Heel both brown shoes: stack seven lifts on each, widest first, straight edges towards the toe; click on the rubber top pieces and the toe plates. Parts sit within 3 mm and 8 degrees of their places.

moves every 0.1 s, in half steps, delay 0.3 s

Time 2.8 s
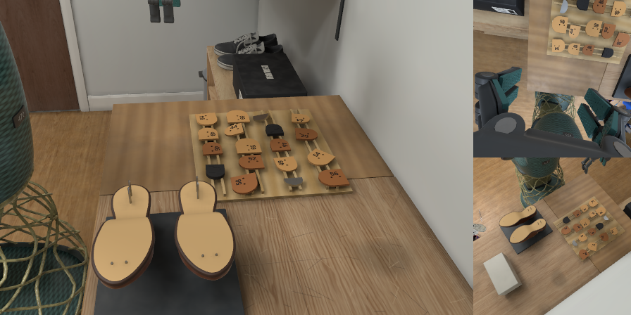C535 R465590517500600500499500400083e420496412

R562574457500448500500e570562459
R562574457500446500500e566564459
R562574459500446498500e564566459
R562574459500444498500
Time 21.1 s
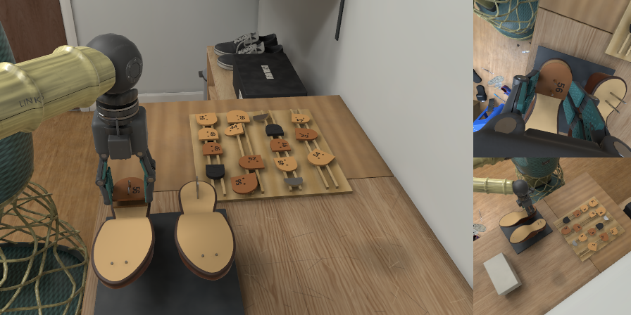C535 R459629407500600500599500514056e395560307

hold
hold
R500500500500502500513
hold
hold
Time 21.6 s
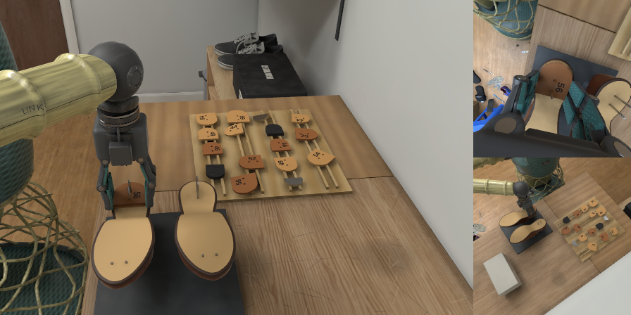C535 R459631407500600500599500515056e395561306

R500498502
R500494502
R500488502
R502474502500500500496
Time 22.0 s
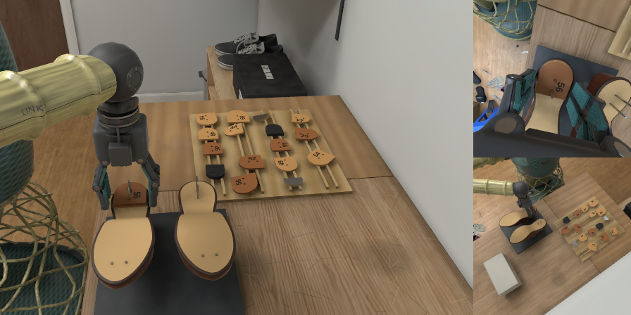C535 R459632407500600500599500514069e395561306

R504458504
R513454511500502500500e509480512
R525458521500506500500e523474521
R542472532500512500500e540464534
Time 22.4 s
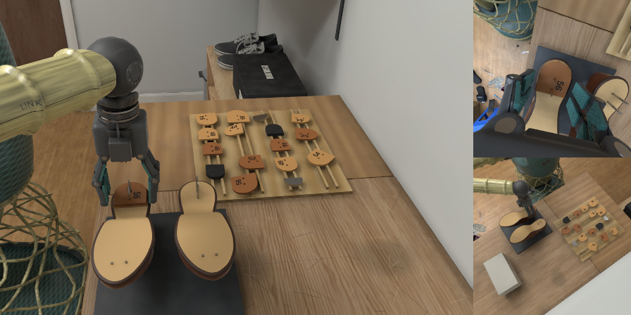C535 R459628407500600500599500514067e395560307

R556486543500514500500e554458546
R568496551500516500500e567458557
R579500558500516500500e573462565
R583500560500516498500e575466571
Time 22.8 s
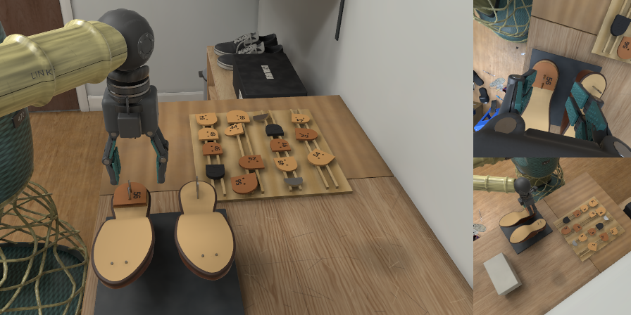C535 R466619413500600500600500507065e403551314

R585502562500516498500e573470571
R585504562500516498500e571476573
R583510562500516498500e569484573
R581520560500518498500e569494571
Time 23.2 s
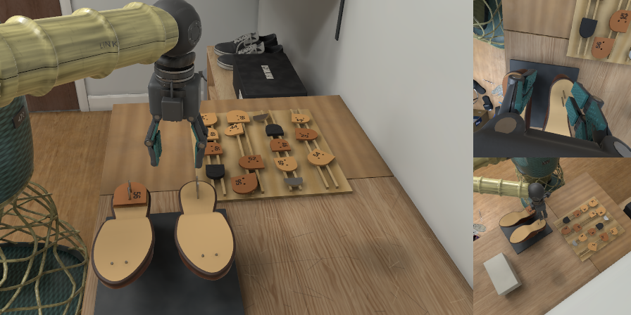C535 R481619424499600500600501497065e415545325

R581526560502518498500
R581534560502516498500
R581536558500516498500
R579536558500516498500e561516571
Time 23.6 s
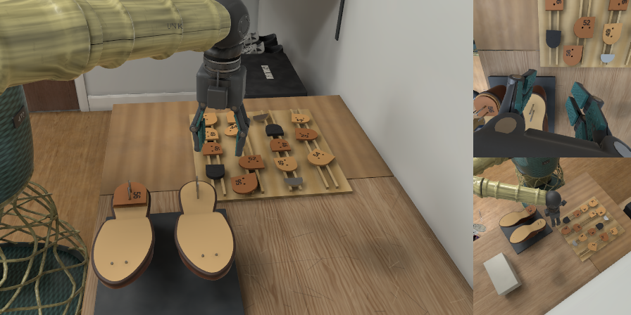C535 R500621437499600499599501484065e432541342

R579536556500516498500e559524569
R579538556500516498500e555526574
R579538558502516498500e552526576
R579536558502516498500e550528576
